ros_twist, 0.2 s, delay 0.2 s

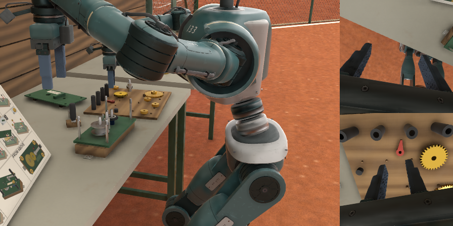R 438 -383 95, 0 0 -100, 8 -100 0, 31. L 416 322 317, 0 0 -100, 0 -100 0, 80. Base. Camera 118 1154 559, 5 -93 -35, -100 -6 2

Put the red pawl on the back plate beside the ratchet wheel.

right_twist: {linear: {x: 0.003, y: -0.005, z: -0.059}, angular: {x: -0.02, y: -0.02, z: -0.26}}
right_gripper: {position: 0.031}
left_twist: {linear: {x: 0.000, y: 0.000, z: 0.000}, angular: {x: 0.00, y: 0.00, z: 0.00}}
left_gripper: {position: 0.080}
cmd_vel: {linear: {x: 0.000, y: 0.000}, angular: {z: 0.00}}
